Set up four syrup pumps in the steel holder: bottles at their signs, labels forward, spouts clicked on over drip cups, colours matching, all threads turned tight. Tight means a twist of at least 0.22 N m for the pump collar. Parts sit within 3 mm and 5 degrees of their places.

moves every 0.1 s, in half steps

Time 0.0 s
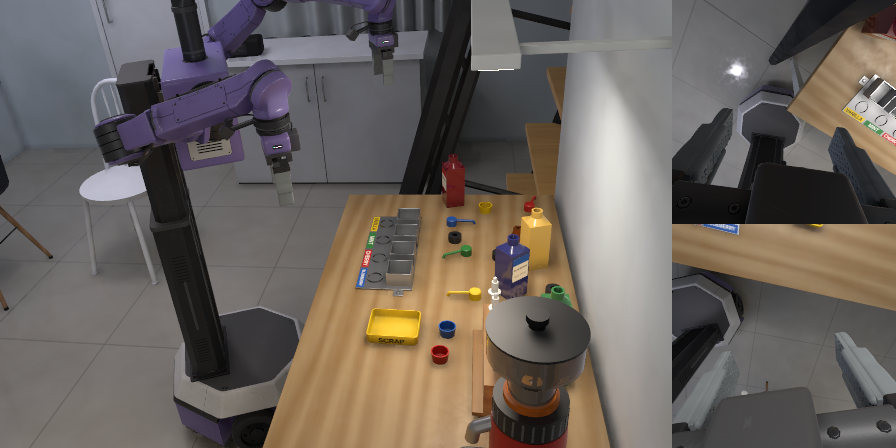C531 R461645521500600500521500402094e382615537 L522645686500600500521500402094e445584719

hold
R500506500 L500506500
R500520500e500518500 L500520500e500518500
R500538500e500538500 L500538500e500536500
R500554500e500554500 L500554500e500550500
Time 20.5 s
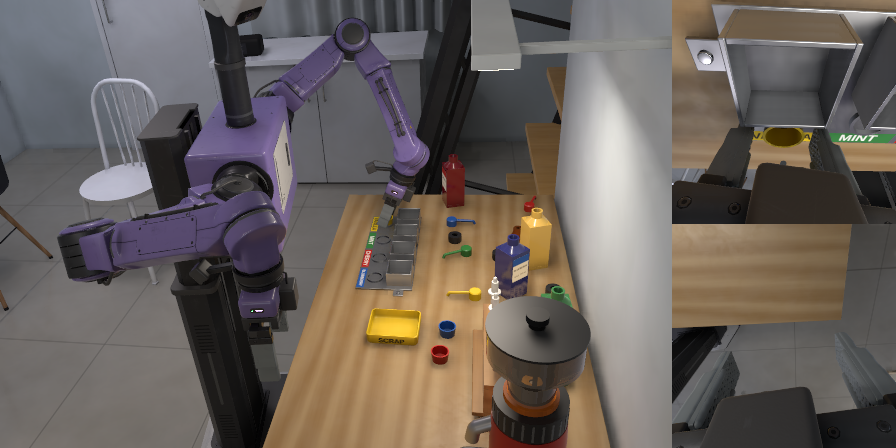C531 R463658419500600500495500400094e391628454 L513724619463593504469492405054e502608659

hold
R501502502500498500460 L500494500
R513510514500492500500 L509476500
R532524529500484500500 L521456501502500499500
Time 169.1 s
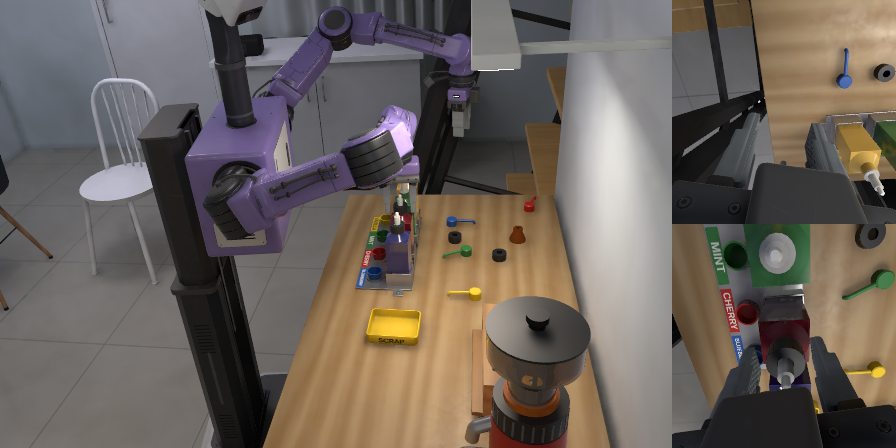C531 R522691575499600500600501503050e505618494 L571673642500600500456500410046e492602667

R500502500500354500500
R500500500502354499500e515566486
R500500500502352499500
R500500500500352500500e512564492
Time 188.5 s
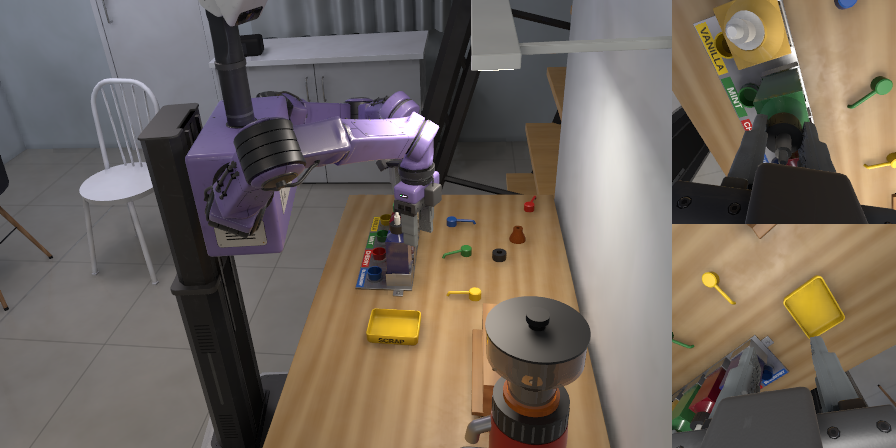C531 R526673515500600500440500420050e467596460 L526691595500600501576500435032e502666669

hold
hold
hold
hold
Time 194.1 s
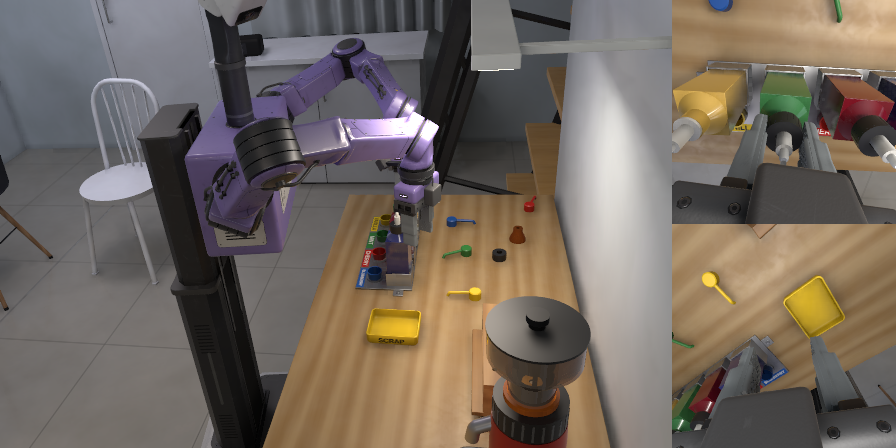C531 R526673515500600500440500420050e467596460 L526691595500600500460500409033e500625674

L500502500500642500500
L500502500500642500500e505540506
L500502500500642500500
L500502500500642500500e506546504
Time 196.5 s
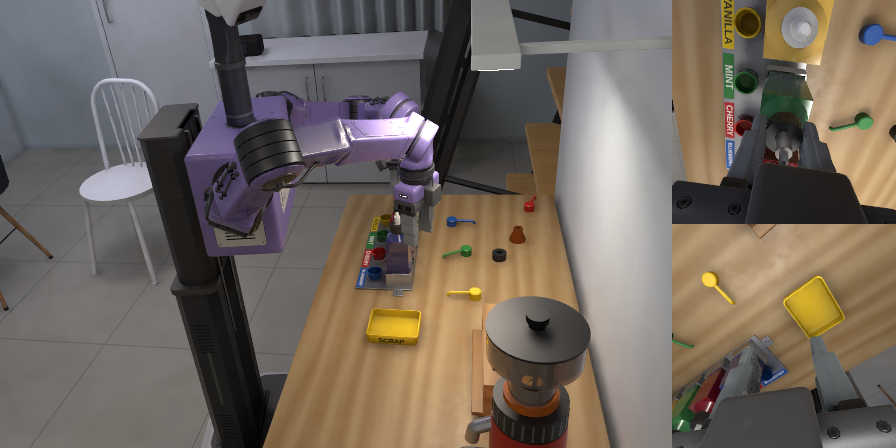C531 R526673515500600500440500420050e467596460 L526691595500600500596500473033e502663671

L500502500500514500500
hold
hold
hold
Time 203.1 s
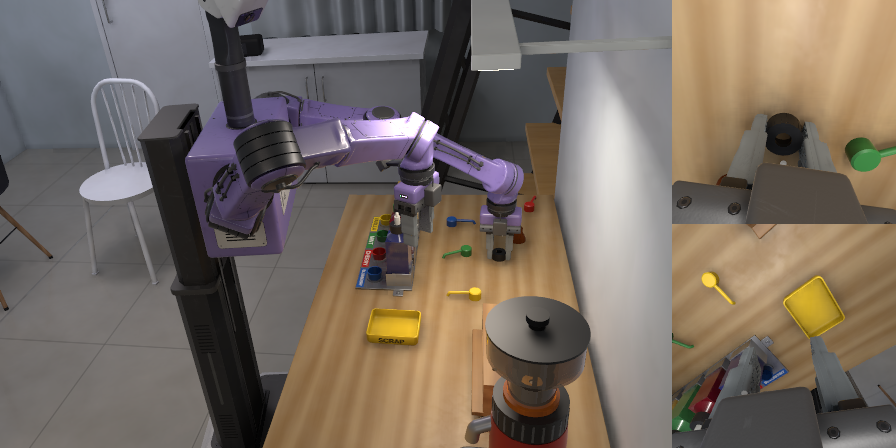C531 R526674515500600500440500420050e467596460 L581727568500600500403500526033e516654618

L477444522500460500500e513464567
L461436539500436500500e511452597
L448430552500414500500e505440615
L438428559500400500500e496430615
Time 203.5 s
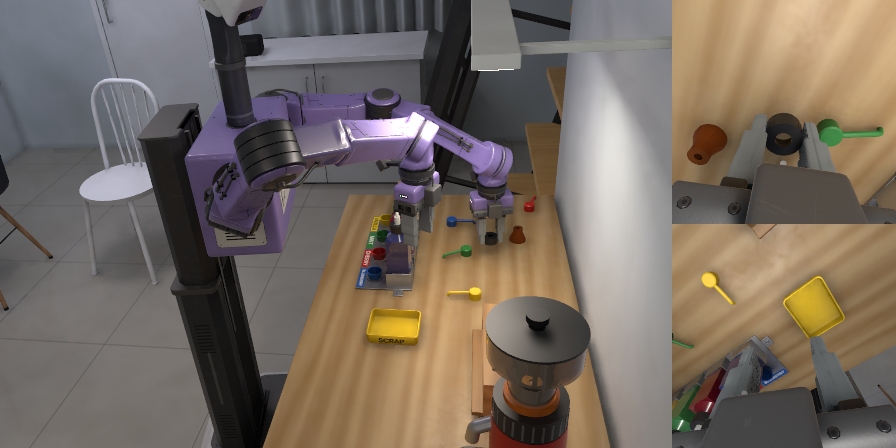C531 R526673515500600500440500420050e467596460 L575716574501600500400501490033e518647631

L433426564499392503500e488424608
L430426565499390503500e480424601
L428426566499388503500e472422594
L428426566499388503500e466422586
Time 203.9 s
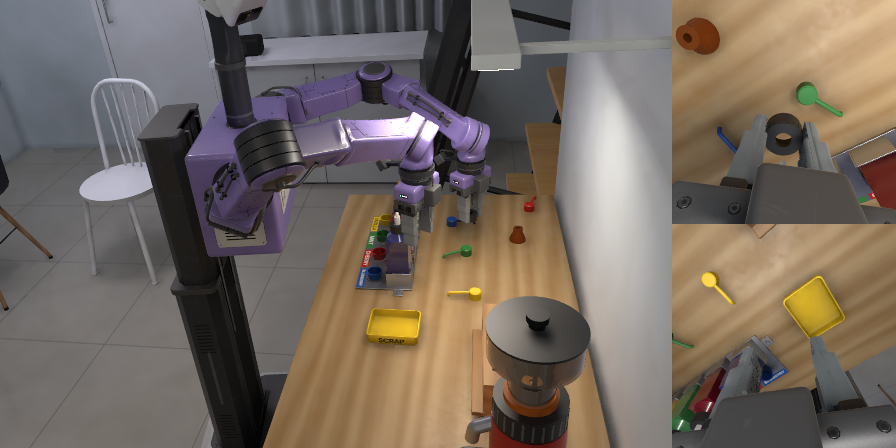C531 R526673515500600500440500420050e467596460 L565704584501600500423501436033e515635649

L428428566499388503500e459424580
L430428565499388503500e452424575
L430428565501388502500e446426571
L430426565501388502500e439428567
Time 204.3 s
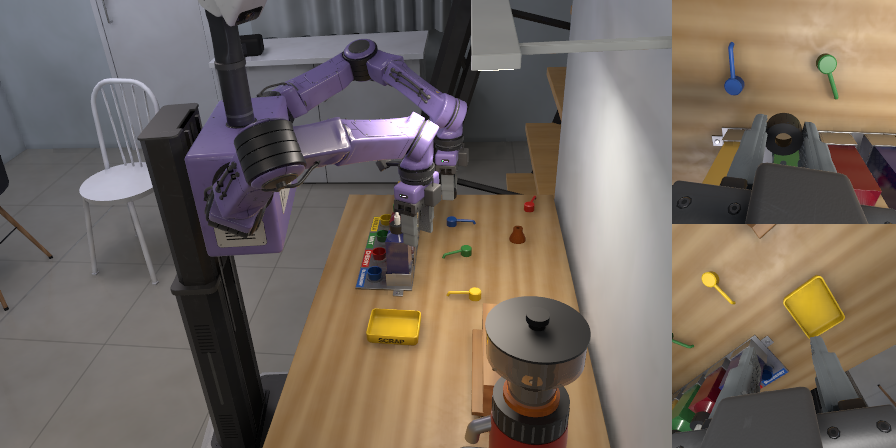C531 R526673515500600500440500420050e467596460 L553693595501600500475500403033e507623661

L430426565501388502500e433430564
L430426565499388503500e427436560
L430428565499390503500e422440558
L430428565499390503500e416446556
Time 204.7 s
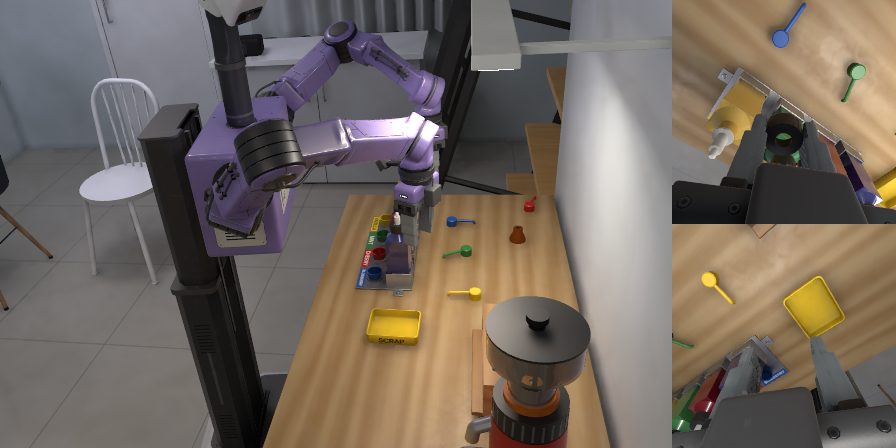C531 R526673515500600500440500420050e467596460 L542681605501600500535499406033e496612672

L430432565501392502500e414452553
L432438562501396502500e415462548
L445456551501412502500e430474539
L458474538501432502500e448486530
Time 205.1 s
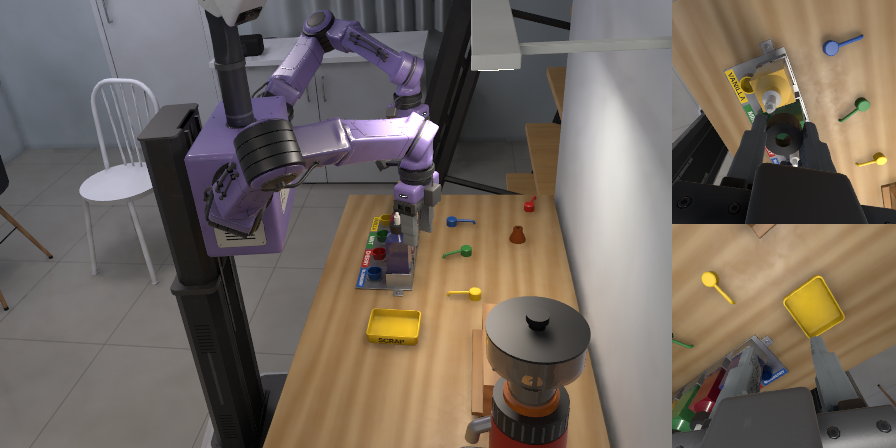C531 R526673515500600500440500420050e467596460 L532672614501600500578499438033e483606680

L476488523501458502500e470492517
hold
hold
hold
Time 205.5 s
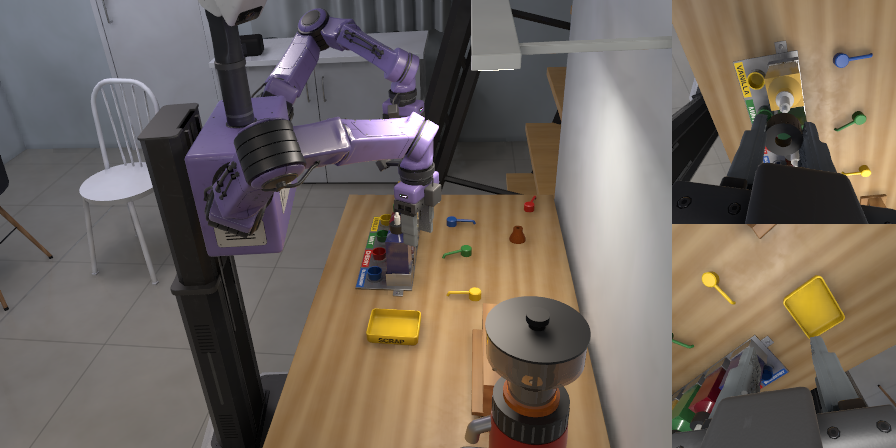C531 R526673515500600500440500420050e467596460 L530671616500600500586500449033e479605682

hold
hold
L501524502
L503548501
L503564501
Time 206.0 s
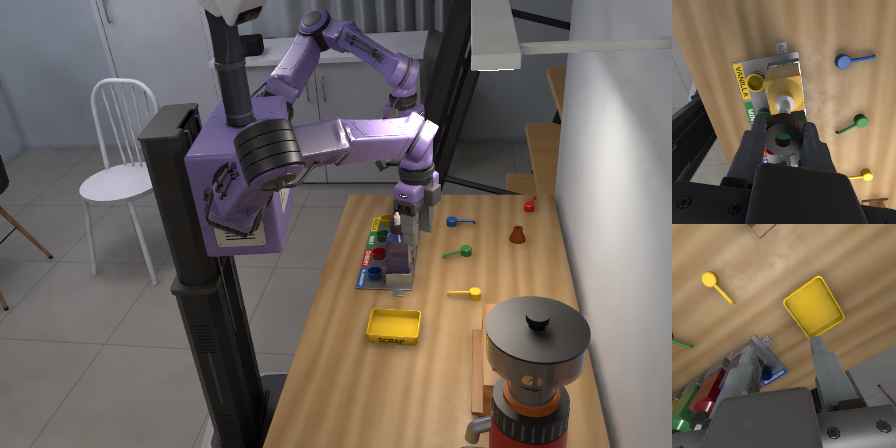C531 R526673515500600500440500420050e467596460 L530676616500600500586500449033e480606682

L503564501
L500554500e513522505
L498544501
L498534501
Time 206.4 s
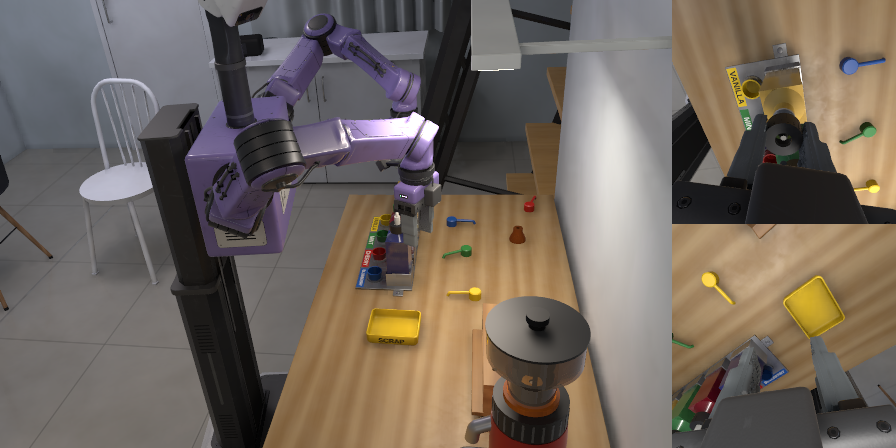C531 R526673515500600500440500420050e467596460 L530684617500600500586500448033e482609682

L500526500
L500520500
L499516498
L499510498
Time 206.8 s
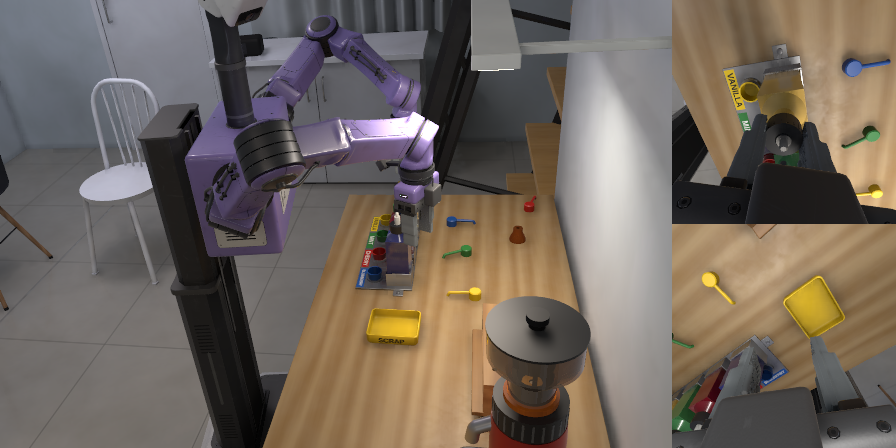C531 R526673515500600500440500420050e467596460 L530688617500600500586500449033e483610682

hold
hold
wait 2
L500502500
L500504500
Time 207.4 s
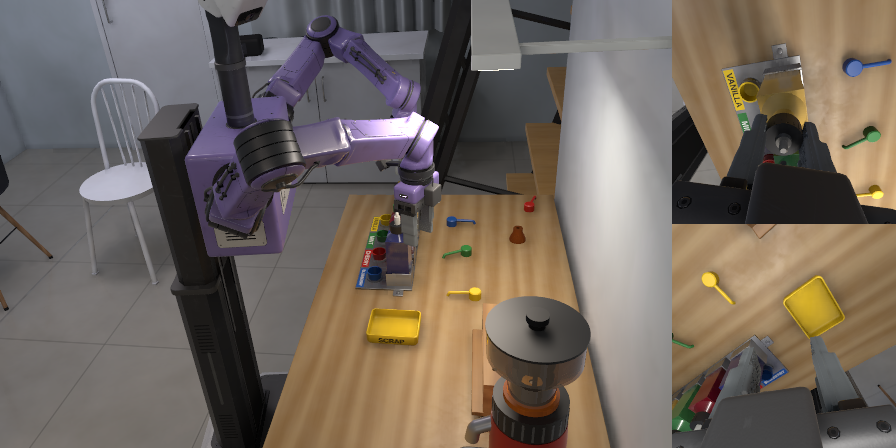C531 R526673515500600500440500420050e467596460 L530688616500600500586500449033e483610682

L500508500
L500512500
L500514500
L500512500
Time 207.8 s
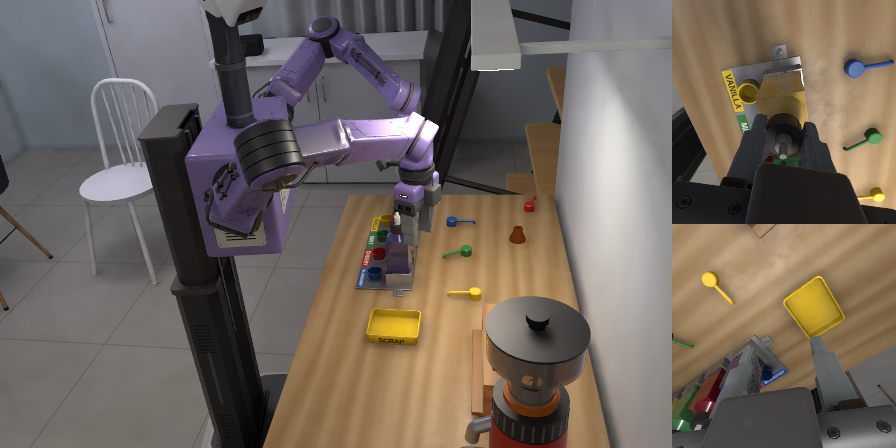C531 R526673515500600500440500420050e467596460 L530690616500600500586500449033e484610682

hold
hold
hold
hold
L500504500500546500500e504518509
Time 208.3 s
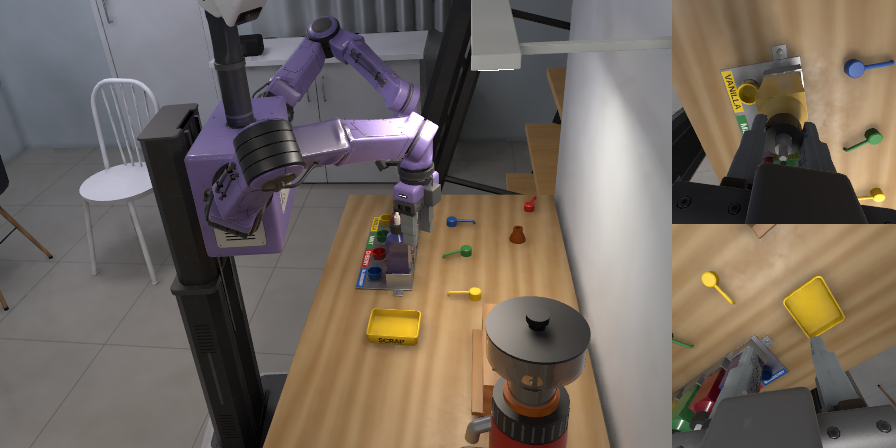C531 R526673515500600500440500420050e467596460 L530690616500600500586500449033e484610682

L499504498500592500500
L497504499500630500500e507540519
L496504502501644502500
L496504502501650502500e506542517
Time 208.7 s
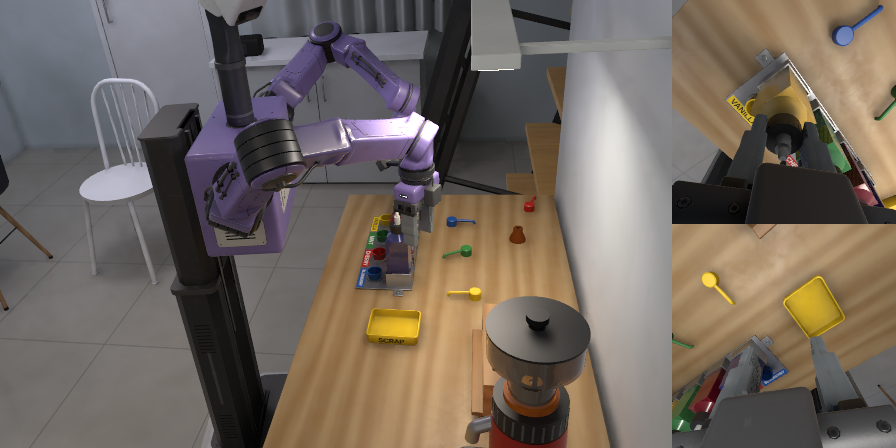C531 R526674515500600500440500420050e467596460 L530690616501600500544500410033e485615684

L496504502501652502500
L496504502501652502500
L496504502501652502500e505536511
L496504502501654502500
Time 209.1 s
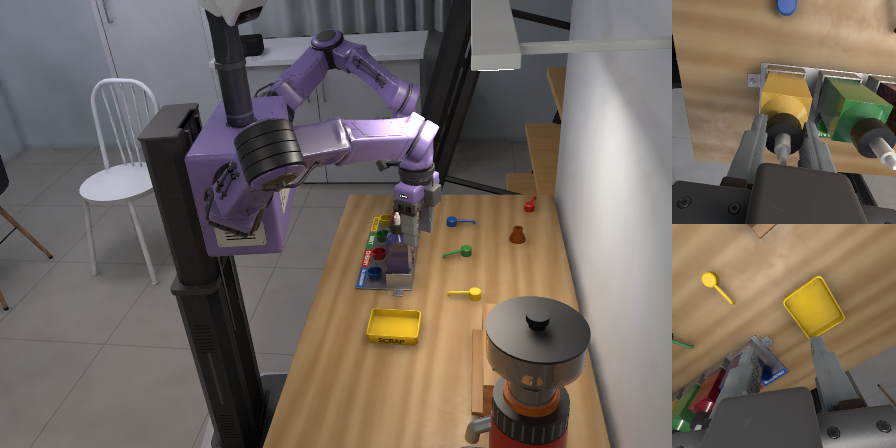C531 R526674515500600500440500420050e467596460 L530690616500600500473500404033e485621687

L496504502501654502500
L496504502500654500500e503532507
L496504502500652500500
L499504503500652500500
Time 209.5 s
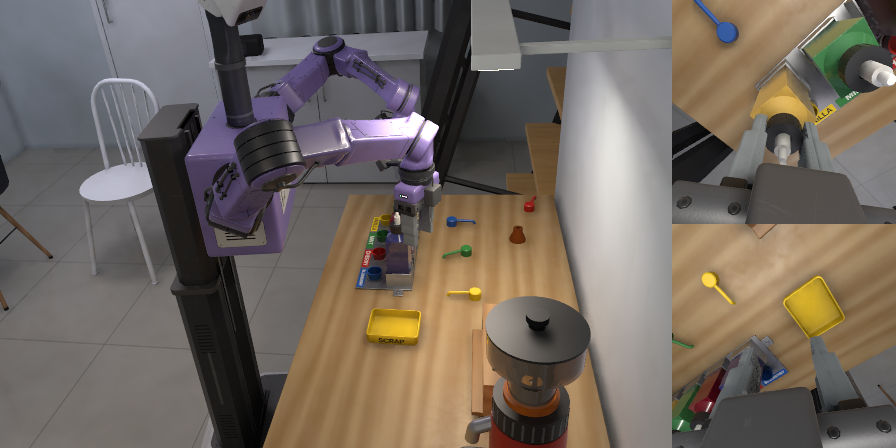C531 R526673515500600500440500420050e467596460 L530690617500600500406500465033e486626688

L499504503501652502500e503530507
L499504503501654502500
L499504503501654502500
L499504503500654500500
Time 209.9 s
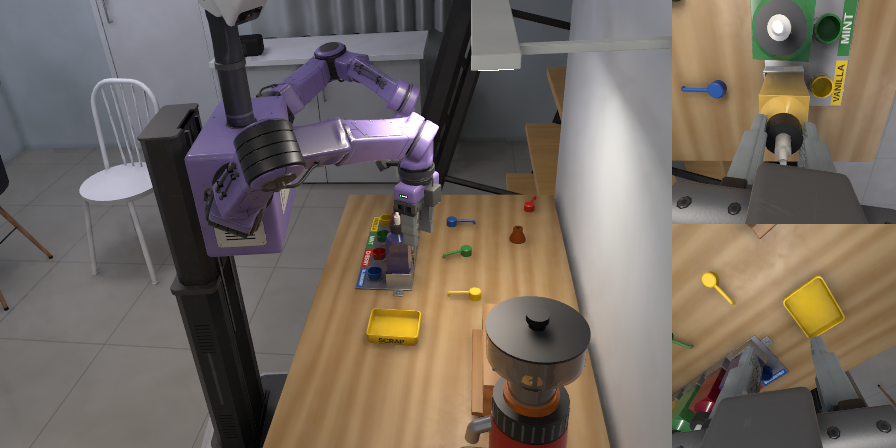C531 R526673515500600500440500420050e467596460 L530691617500600500411500546033e486630689

L499504503500652500500e504530503
L499504503500652500500
L501504502500652500500
L501504502501652502500
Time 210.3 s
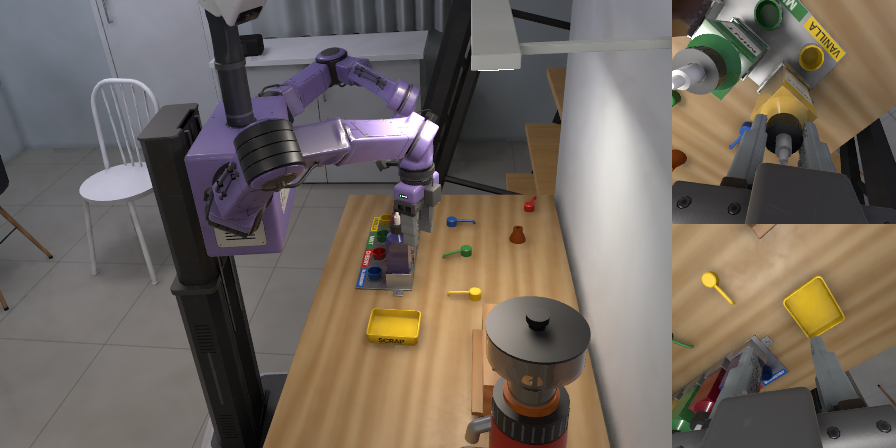C531 R526673515500600500440500420050e467596460 L530691617500600500474501597033e487634689

L500504500503654501500e506524499
L500504500502654499500
L500504500500654500500
L498504501500652500500
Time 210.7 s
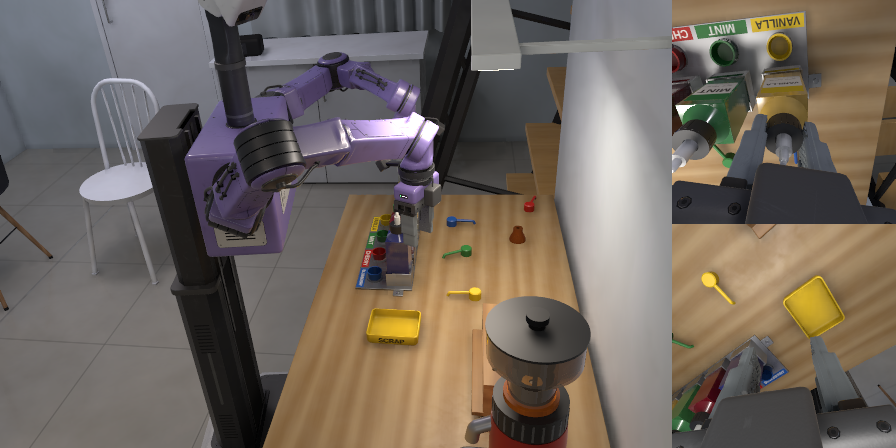C531 R526673515500600500440500420050e467596460 L530691616500600500555500584033e488637689

L500504500500652500500e503528501
L500504500500652500500
L500504500500646500500
L498504501500606500500e502524499
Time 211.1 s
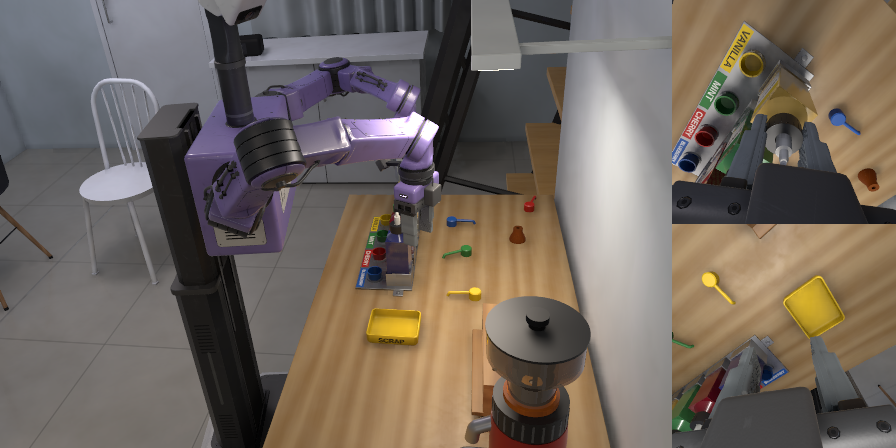C531 R526673515500600500440500420050e467596460 L530691616500600500599500517033e488640689

L498504501500562500500
hold
hold
hold
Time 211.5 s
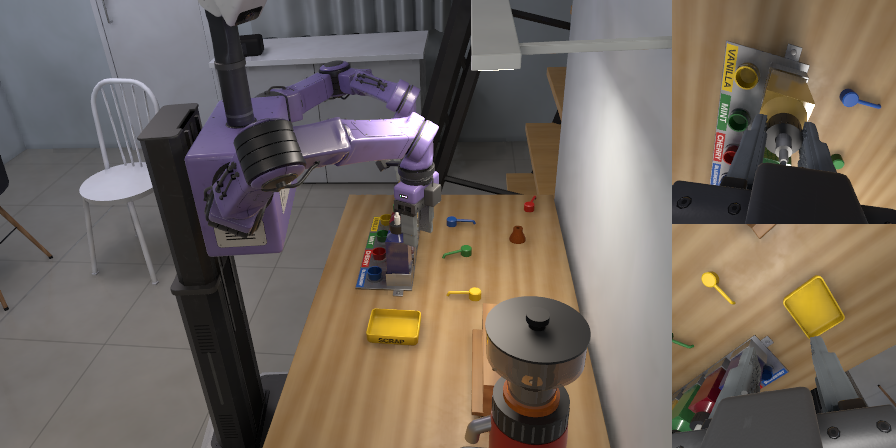C531 R526673515500600500440500420050e467596460 L530691616501600500600499490033e488643689

hold
L500504500501500502517
hold
hold
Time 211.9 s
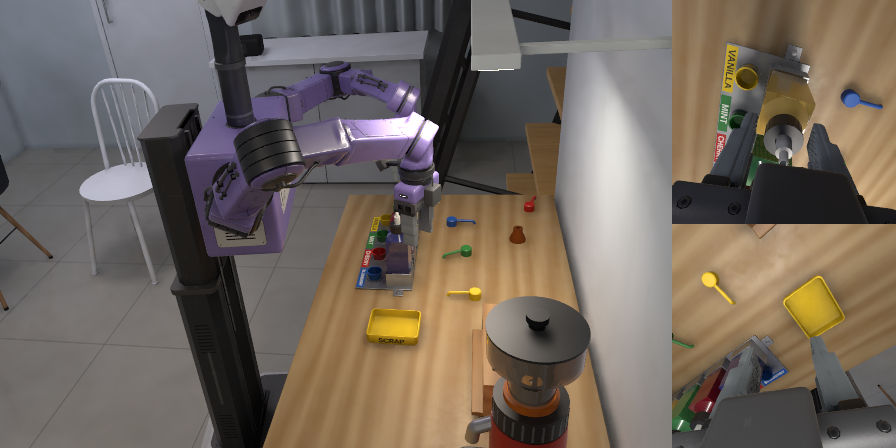C531 R526673515500600500440500420050e467596460 L530691616500600500599500490050e488643689

hold
L500498500500478500500
L500498500500436500500
L501498502500394500500
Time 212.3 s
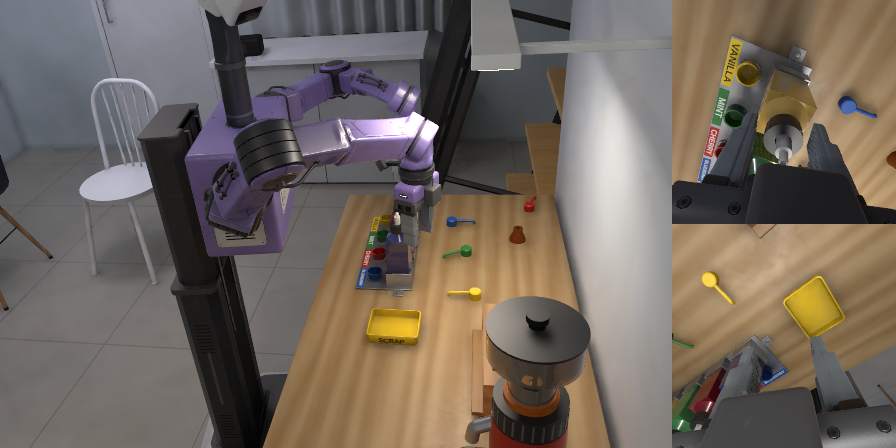C531 R526673515500600500440500420050e467596460 L530691616500600500600500508050e488642689

L499498503500370500500e496482502
L499498503500360500500
L498498501500358500500
L498498501502358499500e498484501
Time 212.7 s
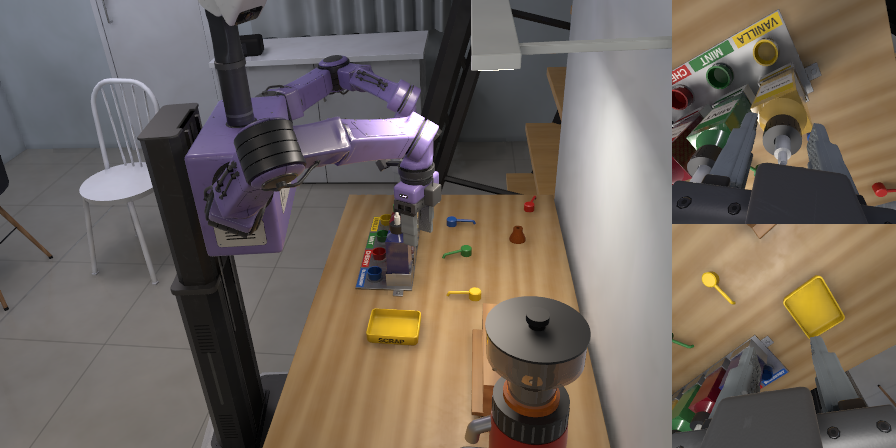C531 R526673515500600500440500420050e467596460 L530691617500600500566500575050e488639689

L498498501502358499500
L498498501500358500500
L500498500500356500500
L500498500500356500500
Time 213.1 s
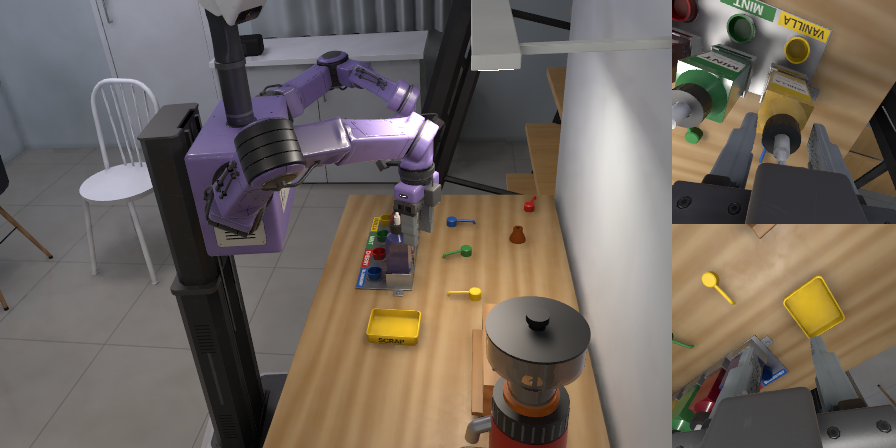C531 R526673515500600500440500420050e467596460 L530691617500600500503500600050e487635689

L500500500500356500500e497482499
L498500501500356500500
L498500501500356500500
L498500501500356500500e498482496
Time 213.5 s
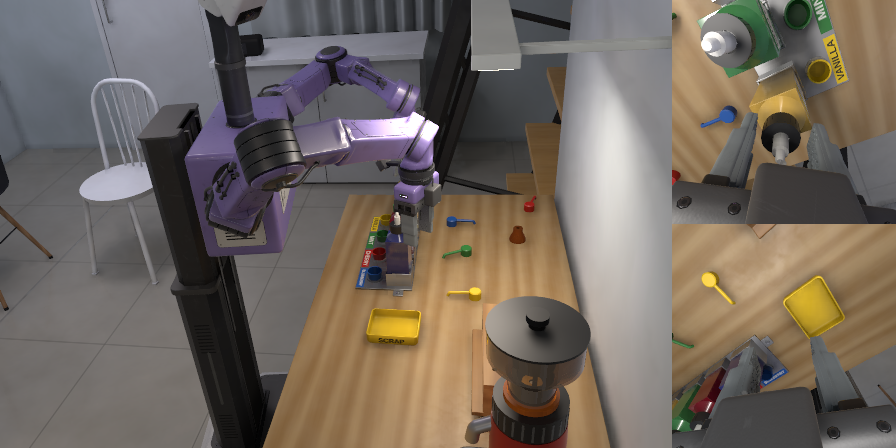C531 R526673515500600500440500420050e467596460 L530691617500600500424500565050e487632689

L499500498500358500500
L499500498500358500500
L499498498500358500500
L500498500500356500500e499478494
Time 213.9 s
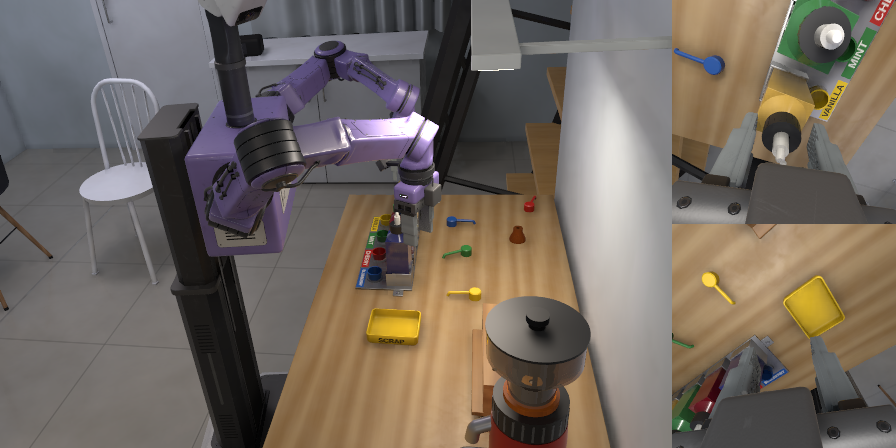C531 R526673515500600500440500420050e467596460 L530691617500600500400500492050e486628688

L500500500500356500500
L500500500500356500500
L500500500500356500500e498474492
L500500500500356500500
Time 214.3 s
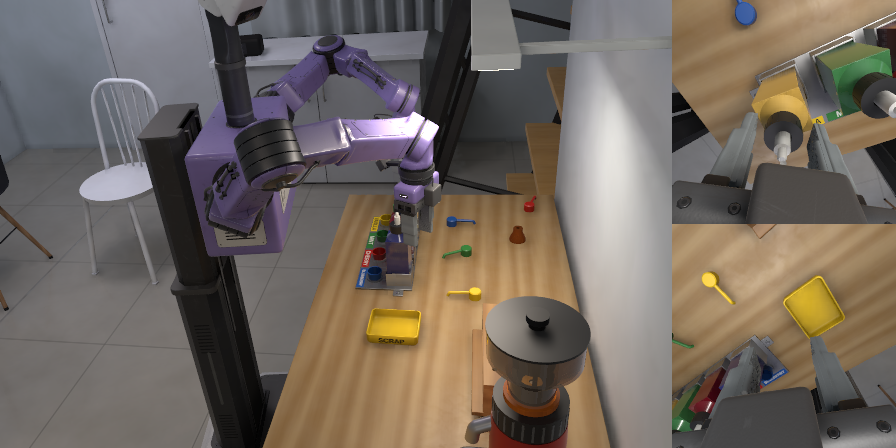C531 R526673515500600500440500420050e467596460 L530691617500600500436500423050e486624687

L499500498500356500500e498476492
L500500500500356500500
L500500500500358500500
L501500502500358500500e496470491
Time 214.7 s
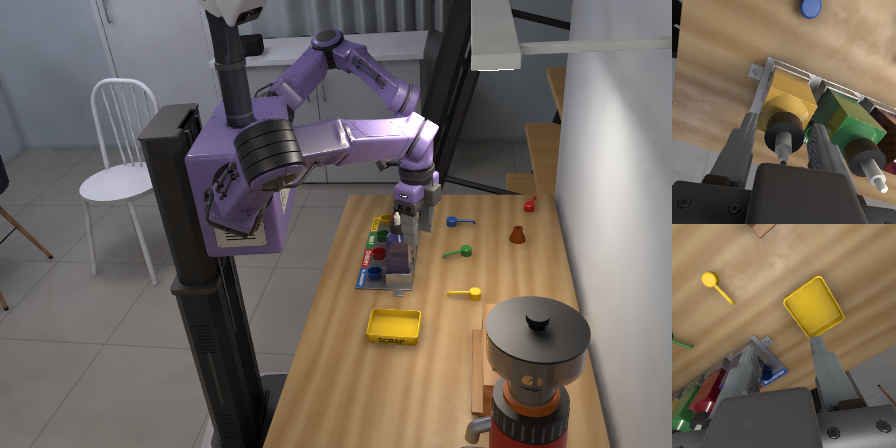C531 R526673515500600500440500420050e467596460 L530691617500600500510500401050e486620686

L500498500500358500500
L500498500500356500500e495470489
L500500500500356500500
L500500500500356500500e493464486
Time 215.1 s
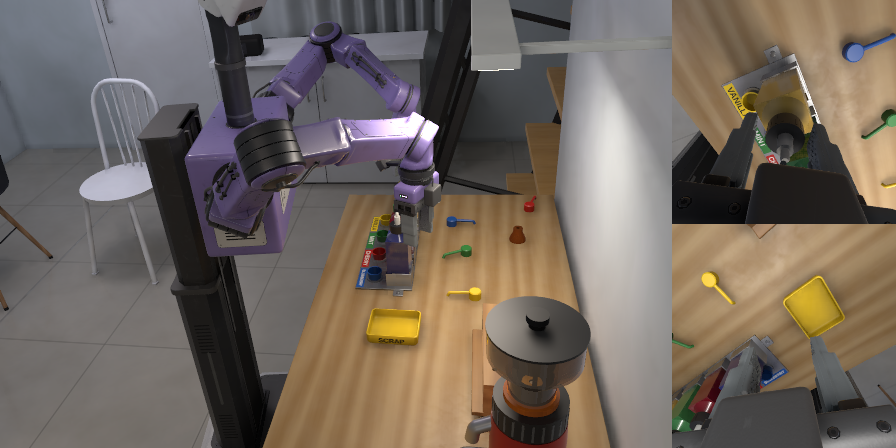C531 R526674515500600500440500420050e467596460 L530691617500600500578500438050e485615684

L500500500500356500500e490444474
L499500498500360500500e484414452
L496500497500366500500e471360399
L500498500500382500500e459344362
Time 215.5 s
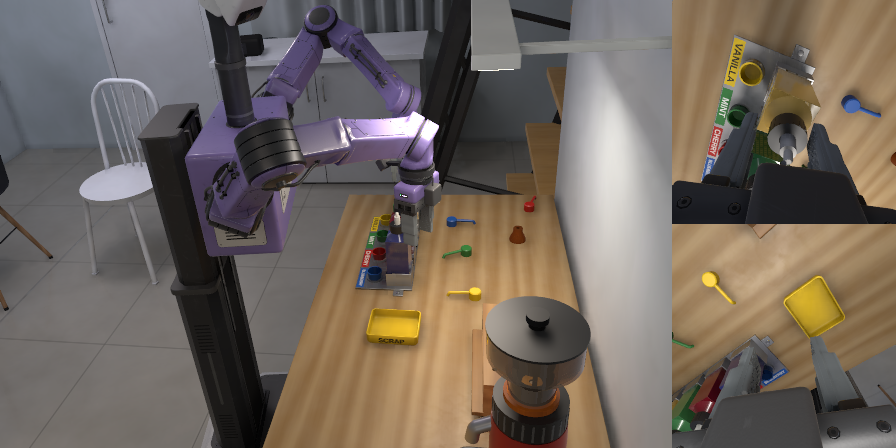C531 R526673515500600500440500420050e467596460 L529691616499600500600501500050e483602677

L504496505501418497500
Le475436430
hold
hold
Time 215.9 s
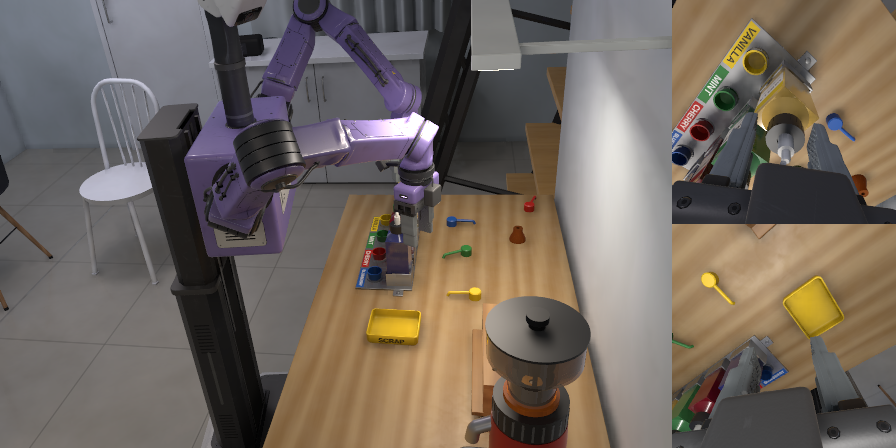C531 R526673515500600500440500420050e467596460 L530691616500600500594500535050e479587662

hold
L500500500500500500460
L499500498500500500460
L500500500500500500460
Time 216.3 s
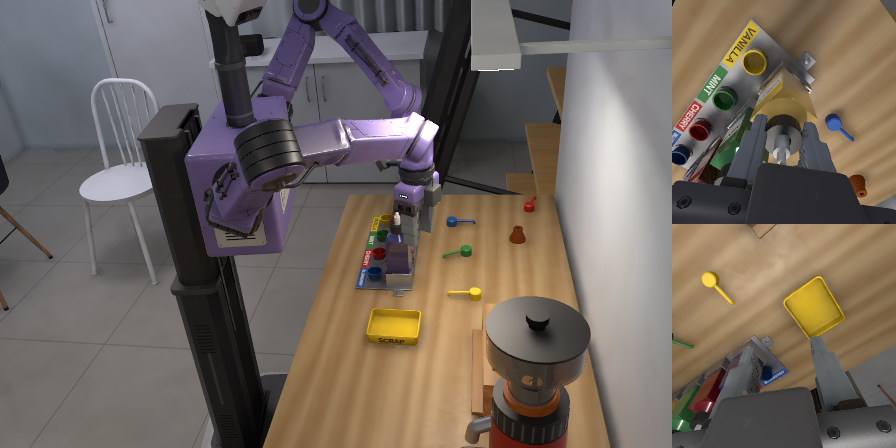C531 R526673515500600500440500420050e467596460 L530691617500600500593500536033e478587662

hold
L498500501500502500500
L498500501500534500500e500500500
L498500501500578500500
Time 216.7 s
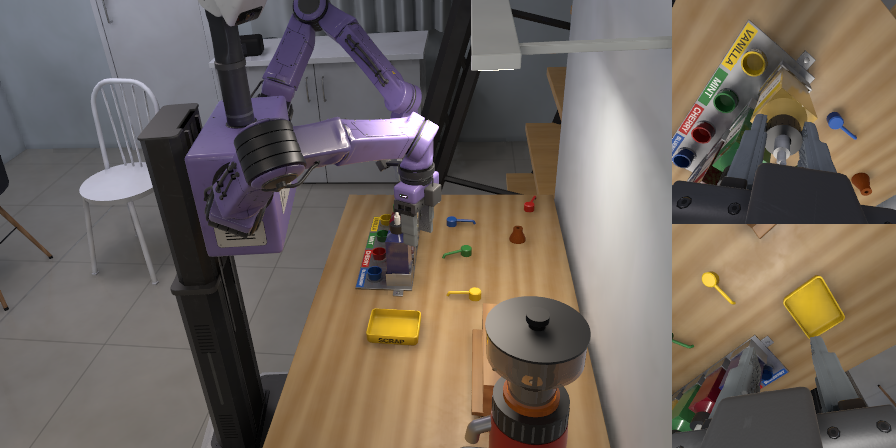C531 R526673515500600500440500420050e467596460 L530691617500600500596500527033e478587662

L500502500500618500500e511532541
L500502500500638500500e516548557
L498502501500646500500e517558563
L498502501500648500500e518562560
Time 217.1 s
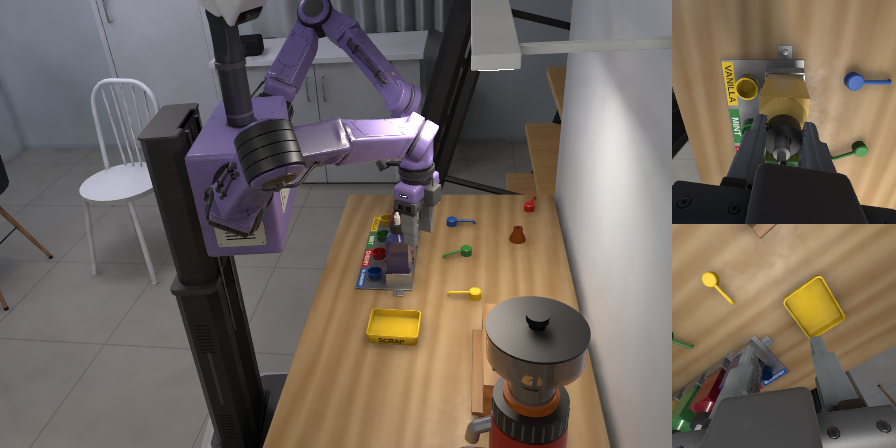C531 R527673515500600500440500420050e467596460 L530691617501600500589499455033e480593669

L498504501501650502500
L498504501501650502500e517564549
L498504501501650502500
L497504499501650502500e513562540
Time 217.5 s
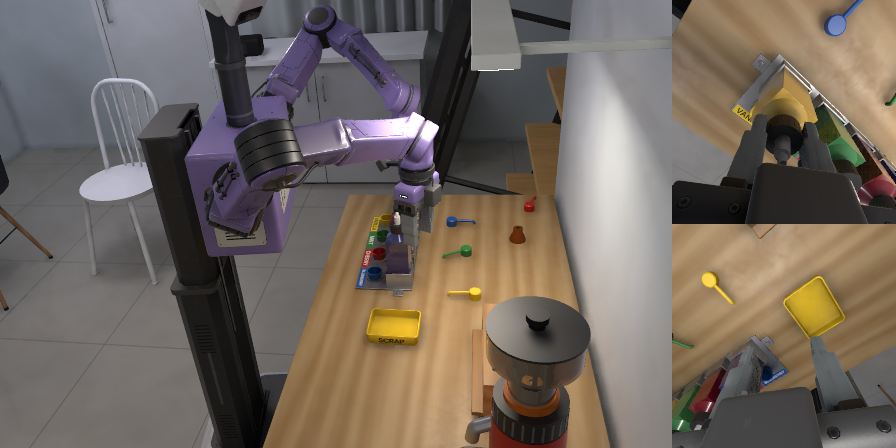C531 R526674515500600500440500420050e467596460 L530691617501600500527500404033e482602677

L498504501501650502500
L498504501501650502500
L498504501501650502500e510550526
L498504501501650502500
